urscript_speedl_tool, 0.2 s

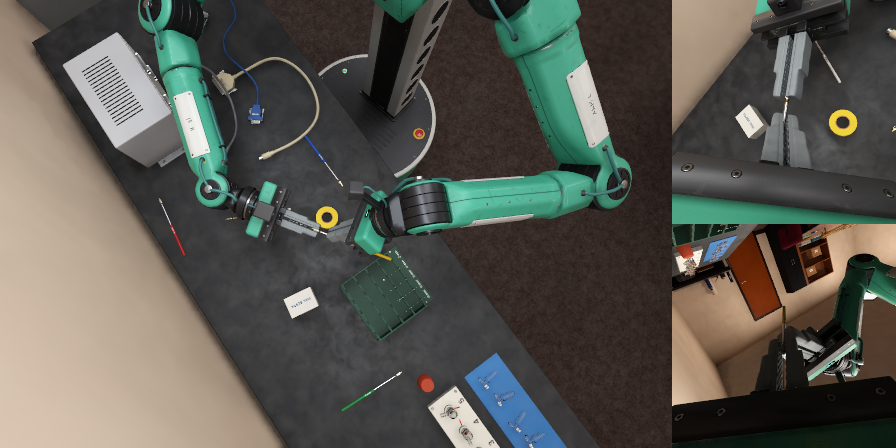R -48 739 106, 93 0 -37, 36 -17 92, 5. L -4 728 95, -68 73 -11, 33 43 84, 3. Camera 951, 0 99 16, 100 0 0

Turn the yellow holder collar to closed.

speedl(in_tool([-0.004, 0.001, -0.004, -0.01, 0.01, 0.03]), a=5) # right
rq_move(199) # right
speedl(in_tool([0.000, 0.000, 0.000, 0.00, 0.00, 0.00]), a=5) # left
rq_move(254) # left
